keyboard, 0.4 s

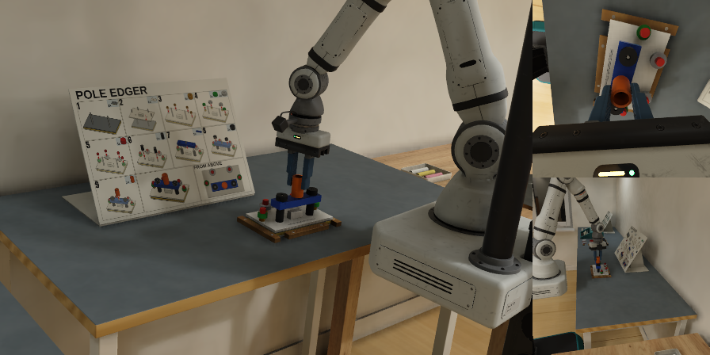R 114 507 1462, 0 100 0, -82 0 57, 26. Base. Camera 614, 3 33 95, 100 -8 0

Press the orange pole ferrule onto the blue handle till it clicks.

> f10 x25
